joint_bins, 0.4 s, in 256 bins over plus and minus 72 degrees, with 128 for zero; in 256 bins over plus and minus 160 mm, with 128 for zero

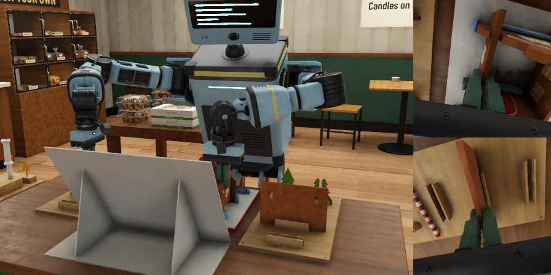R joints 134 45 -120 84 -75 76 -57, 571 -333 108, 0 0 -100, 100 0 0, 6. L joints 122 24 -104 91 96 -79 67, 524 98 82, 0 0 -100, 3 -100 0, 6. Torso joints 418. Base. Camera 1628 480 515, -90 -35 -24, -36 93 -1

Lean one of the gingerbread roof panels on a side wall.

128 128 128 128 128 128 128 0 127 128 128 128 127 129 128 0 128 128 128 128
